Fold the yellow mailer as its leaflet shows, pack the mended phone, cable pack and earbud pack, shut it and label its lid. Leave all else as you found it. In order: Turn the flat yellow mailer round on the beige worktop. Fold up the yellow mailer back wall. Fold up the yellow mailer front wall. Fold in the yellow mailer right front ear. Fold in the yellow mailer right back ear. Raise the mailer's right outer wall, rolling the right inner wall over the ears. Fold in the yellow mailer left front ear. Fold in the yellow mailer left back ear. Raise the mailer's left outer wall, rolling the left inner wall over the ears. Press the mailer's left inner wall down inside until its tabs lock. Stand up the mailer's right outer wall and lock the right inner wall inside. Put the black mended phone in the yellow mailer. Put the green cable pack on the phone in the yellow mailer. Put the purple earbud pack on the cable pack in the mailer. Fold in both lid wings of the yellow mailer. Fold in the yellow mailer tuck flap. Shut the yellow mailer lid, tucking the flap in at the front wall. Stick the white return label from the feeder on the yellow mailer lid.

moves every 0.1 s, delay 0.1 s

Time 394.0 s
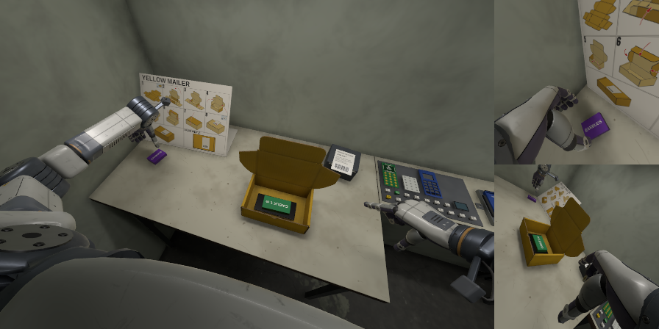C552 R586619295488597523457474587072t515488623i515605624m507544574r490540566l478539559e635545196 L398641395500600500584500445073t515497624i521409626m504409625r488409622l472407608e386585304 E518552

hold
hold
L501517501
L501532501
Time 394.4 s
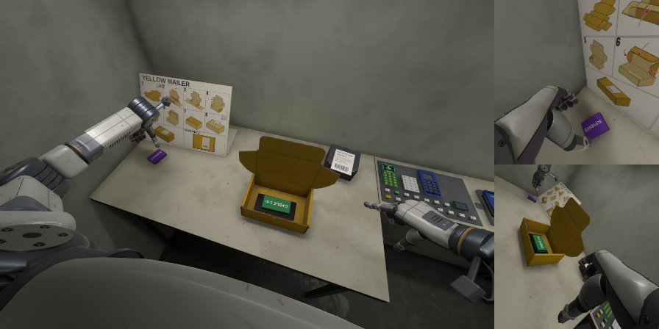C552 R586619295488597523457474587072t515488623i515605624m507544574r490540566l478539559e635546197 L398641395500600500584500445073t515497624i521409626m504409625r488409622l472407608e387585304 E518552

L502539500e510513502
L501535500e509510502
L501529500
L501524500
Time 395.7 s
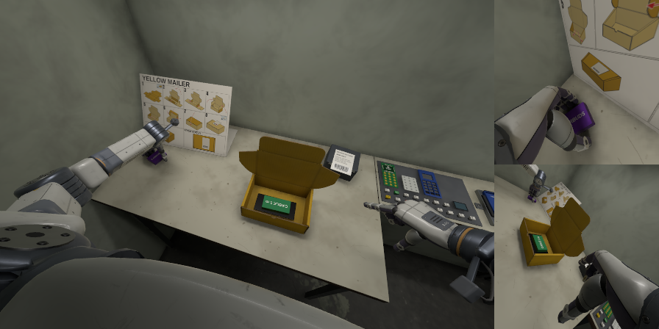C552 R586620296488597523457474587072t515488623i515605624m507544574r490540566l478539559e635546197 L398664396499600501584501445064t515492624i521414626m504413625r488415622l473413609e393593305 E518552

Lt500490500i500511500m500512500r500512500l500512500
Lt500490500i500512500m500512500r500512500l500512500
Lt500502500i500512500m500512500r500501500l500504500
Lt500498499i500500499m500499499r500502499
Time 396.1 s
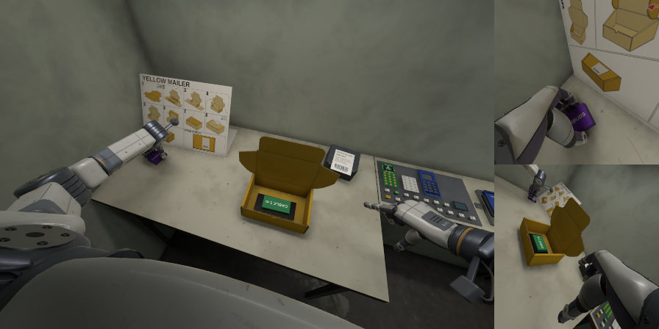C552 R586620296488597523457474587072t515488623i515605624m507544574r490540566l478539559e635546197 L398663396500600501584501445046t515486625i521425626m504425626r487427622l472428609e392593305 E518552

Lt500491499i500500499m500498499
Lt500488499l500499500
Lt500487499i500502500m500501500l500501500
hold
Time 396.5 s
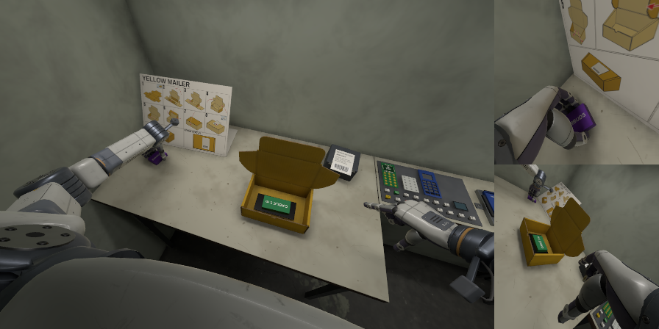C552 R586620296488597523457474587072t515488623i515605624m507544574r490540566l478539559e635546197 L398664396500600500584500445047t515486624i521424625m504424625r487426622l472427609e392593305 E518552

Lt500490499i500504500
Ll500501500
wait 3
L499493500
L499482500
L499469501
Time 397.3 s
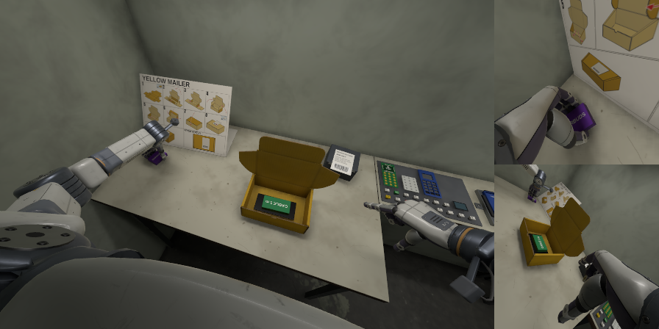C552 R586620295488597523457474587072t515488623i515605624m507544574r490540566l478539559e635546197 L398662395500600500584500445046t515485624i521424626m504424626r487426622l472428609e391592305 E518552

L501463500
L506460496500502500500
L513463492500505500500
L526472483499510500500
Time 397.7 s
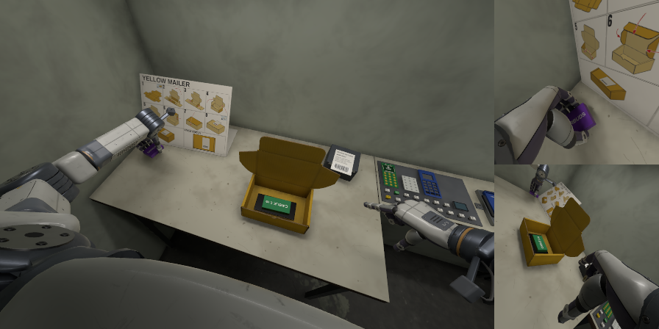C552 R586620296488597523457474587072t515488623i515605624m507544574r490540566l478539559e635546197 L400647394500600501583501444046t515485624i521424626m504424626r487426622l472428609e386586304 E518552

L540482473499515500500e485487490
L551489465499518500500e486489489
L556492461500520499500
L558494460500521499500
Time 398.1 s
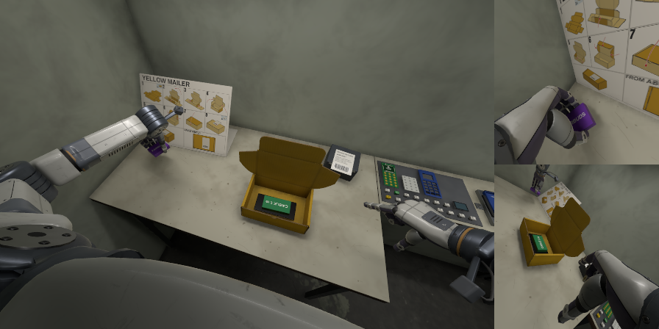C552 R586620295488597523457474587072t515488623i515605624m507544574r490540566l478539559e635546197 L417639383499600500569501428046t515485624i521424626m504424626r487426622l472428609e381582299 E518552

L559495460499522499500t499490499
L560495460499522500500
L559495460499522500500
L559494460499522499500e509511505
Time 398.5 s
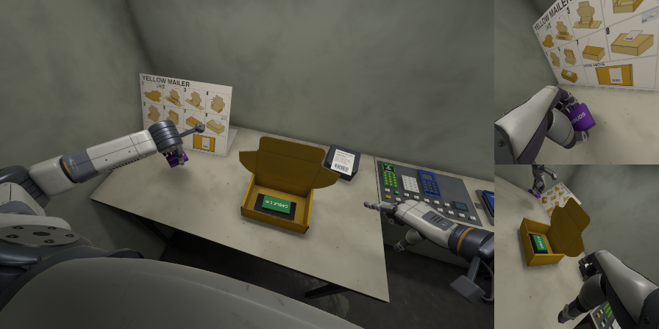C552 R586620295488597523457474587072t515488623i515605624m507544574r490540566l478539559e635546197 L441637366499600500544501410046t515485624i521424626m504424626r487426622l472428609e382585298 E518552

L558494460500521499500e513514508
L559494461500521499500
L559496463499520500500
L560497467499519500500
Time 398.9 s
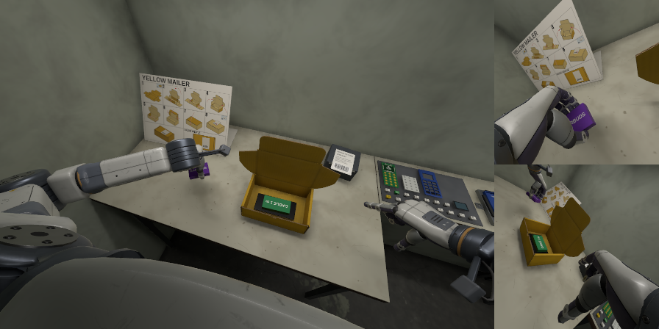C552 R586619296488597523457474587072t515488623i515605624m507544574r490540566l478539559e635545197 L464634350500600500515500401046t515485624i521424626m504424626r487426622l472428609e389592302 E518552

L563499471500518500500
L565502477500515499500e550528518
L567504481500513499500e556525519
L568505483499513500500e560522517
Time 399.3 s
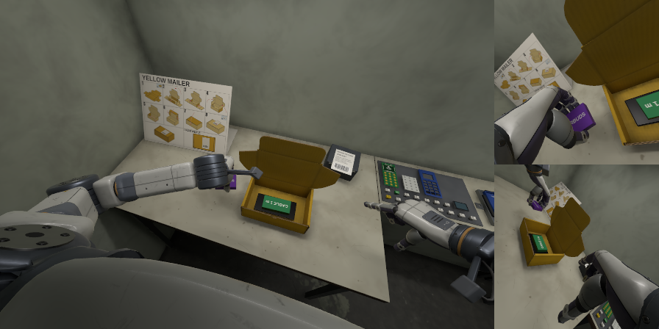C552 R586619296489597523457474587072t515488623i515605624m507544574r490540566l478539559e635546197 L490635338500600500491500400046t515485624i521424626m504424626r487426622l472428609e409605309 E518552

L569505483499513500500e562519513
L568505483500512500500e560514510
L563505483500511499500e555510507
L541503489500508499500
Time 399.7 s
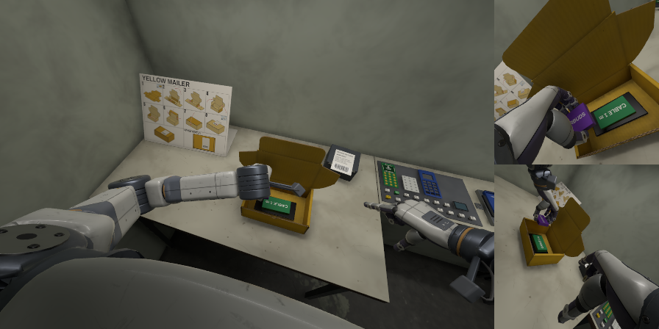C552 R586620295489597523457475587072t515488623i515605624m507544574r490540566l478539559e635546197 L518637331499600500474500403046t515485624i521424626m504424626r487426622l472428609e434611314 E518552

L516501496
hold
hold
hold
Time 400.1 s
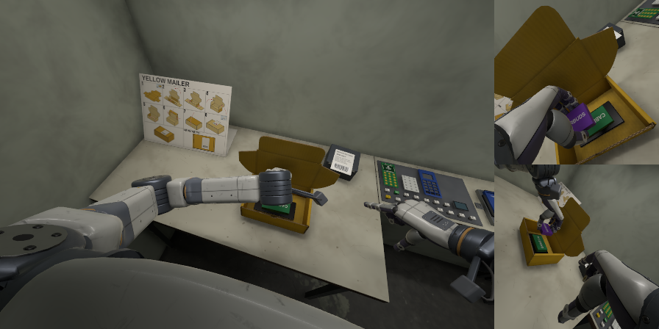C552 R586620296488597523457474587072t515488623i515605624m507544574r490540566l478539559e635546197 L526637329500600500469500405046t515485624i521424626m504424626r487426622l472428609e438611314 E518552

Lt498491499m500503499
L501503500
L505518502
L508534504
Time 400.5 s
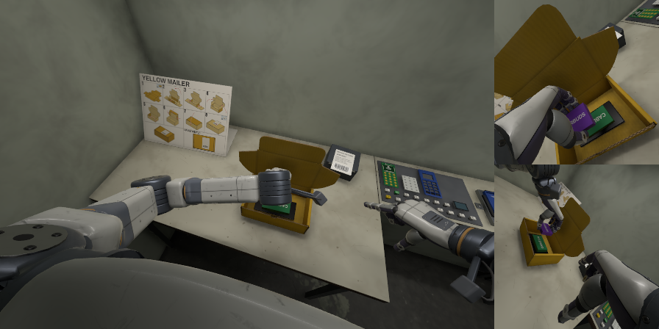C552 R586620296488597523457474587072t515488623i515605624m507544574r490540566l478539559e635546197 L526638329500600500469500405046t514485624i521424626m504425625r487426622l472428609e437612313 E518552

L506538503
L503533501
L501525500e497504495
L500518500
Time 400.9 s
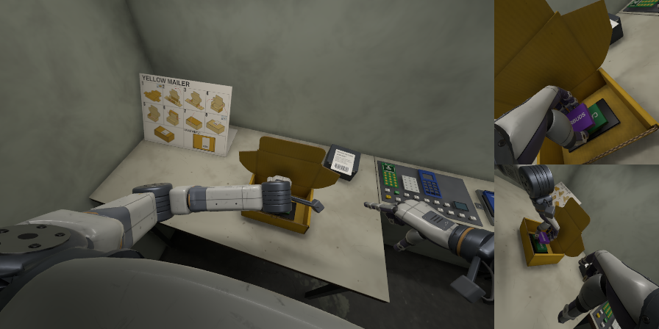C552 R586620295488597523457474587072t515488623i515605624m507544574r490540566l478539559e635546197 L528653330500600499469499405046t514485624i521424626m504425625r487425622l472428609e437615309 E518552

L499509500
hold
hold
hold
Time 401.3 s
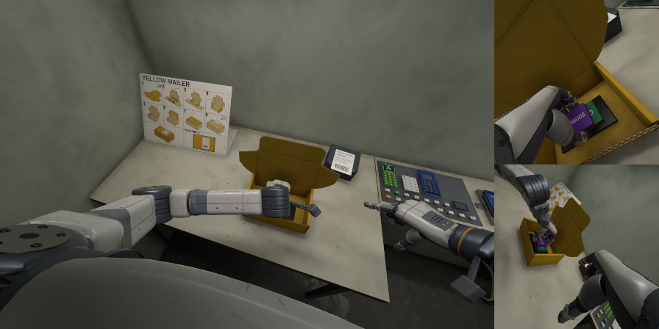C552 R586620296488597523457474587072t515488623i515605624m507544574r490540566l478539559e635546197 L528656330500600500469500405047t514485625i521424626m504424625r487425622l472428609e437615309 E518552

Lt500495500i500502500m500501500r500501500
Lt501500500i500500501m500500501r500501500
Lt500502500i500498500m500498500r500498500l500498500
Lt500504500i500496500m500496500r500496500l500495500
Lt500508500i500490499m500491499r500491500l500485500
Lt500506500i500492499r500490500l501488500
Lt500502500m500495500r500493500l501493500
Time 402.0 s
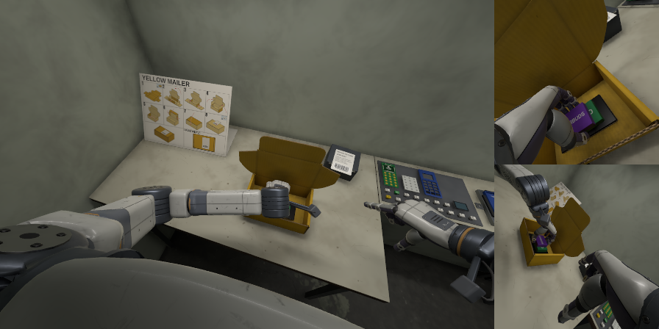C552 R586620295488597523457474587072t515488623i515605624m507544574r490540566l478539559e635546197 L528656330500600500469500405059t514491625i521417626m504418625r487419622l472418610e437616309 E518552

Li500499500l500497500
Lt501499500i500501500
hold
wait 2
L500492501
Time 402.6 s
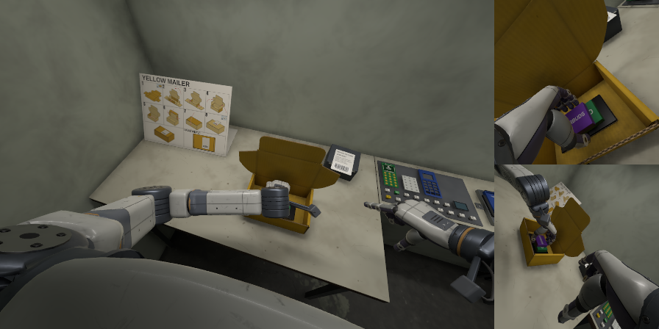C552 R586620295488597523457474587072t515488623i515605624m507544574r490540566l478539559e635546197 L528656330500600500469500405062t515492625i521415625m504415625r487414622l472413610e437616309 E518552

L500485501
L500481500
L501483499
L500489500
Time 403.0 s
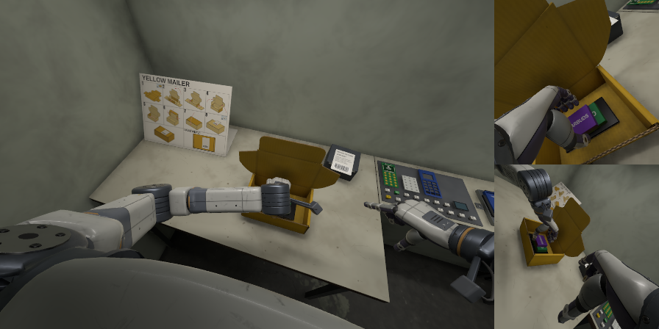C552 R586620295488597523457474587072t515488623i515605624m507544574r490540566l478539559e635546197 L528650330500600500469500405062t515492625i521415625m504415625r487414622l472413610e437614310 E518552

hold
hold
hold
R500498500 L500498500
R500491500e500492499 L500491500e501490501
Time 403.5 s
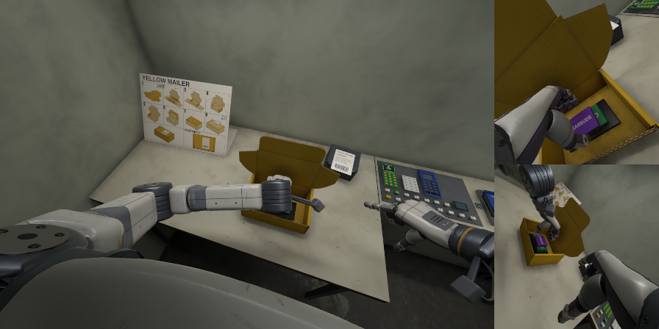C552 R586620295488597523457474587072t515488623i515605624m507544574r490540566l478539559e635545197 L528648330500600500469500405062t515492625i521415625m504415625r487414622l472413610e438614311 E518552

R500483500e500484499 L501484500e501481501
R500480500e500481500 L500480500e500477500
R500485499e500484500 L500484500e500483500
R500492500 Le500491500
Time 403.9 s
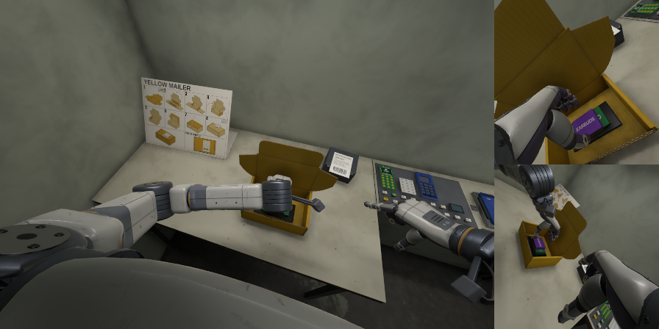C552 R586619296488597523457474587072t515488623i515605624m507544574r490540566l478539559e635546197 L528648330500600500469500405062t515492625i521415625m504415625r487414622l472413610e438614311 E518552

L500498500
hold
hold
hold
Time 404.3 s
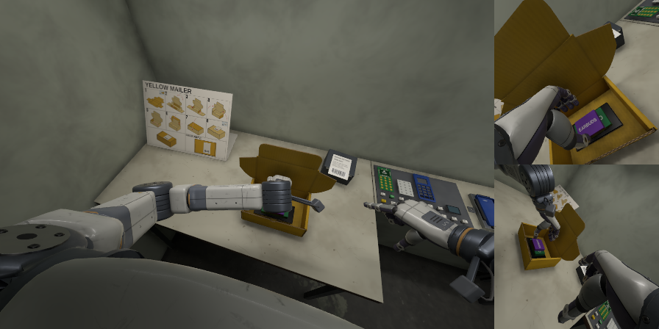C552 R586620295488597523457474587072t515488623i515605624m507544574r490540566l478539559e635546196 L528648330500600500469500405062t515492625i521415625m504415625r487414622l472413610e438614311 E518552

hold
Rm499500503r500500501
Ri502500500m499503520r500496510l501499504
Ri504500500m498525542r499505535l501499523
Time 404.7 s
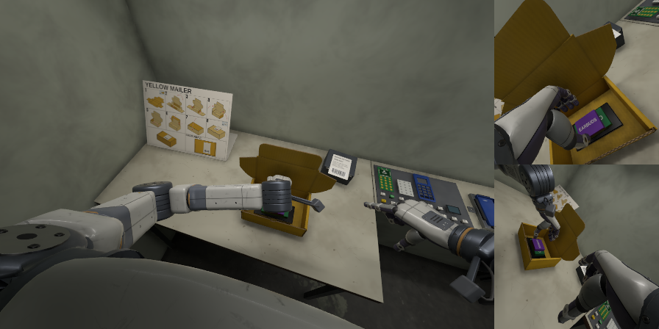C552 R586620296488597523457474587071t515488623i516605624m506543580r490539568l479539560e635546197 L528648330500600500469500405062t515492625i521415625m504415625r487414622l472413610e438614311 E518552

Ri505501500m498549546r497542554l498520545
Rm499558530r498561545l491555542
Rm500537510r499556520l492560522
Rm500520500r499533501
